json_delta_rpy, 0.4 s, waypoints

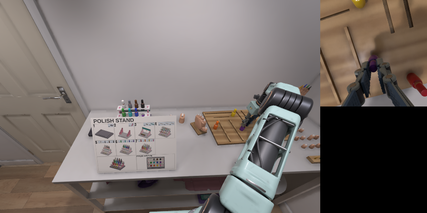R 555 -450 82, 11 1 -99, 1 -100 -1, 15. Base. Head -2 40. Camera 5 132 712, 76 -3 -65, -3 -100 0

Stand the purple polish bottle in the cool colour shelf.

{"arm": {"position": {"x": 16.0, "y": 115.3, "z": 95.0}, "rotation": {"roll": 0.0, "pitch": -0.1, "yaw": 0.0}, "grip": 0.06}, "base": {"forward": 0.0, "left": -0.3, "turn_left": 0.0}}
